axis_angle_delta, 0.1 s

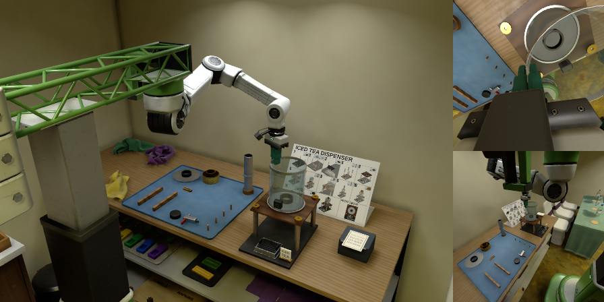R 693 -271 332, 0 -1 -100, -38 -93 1, 6. Base. Camera -685 -869 1073, 77 47 -42, 51 -86 -2

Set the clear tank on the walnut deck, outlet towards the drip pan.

position: -0.1 0.0 -0.6; rotation: -0.89 0.46 -0.06 0.7; gripper: 0.0
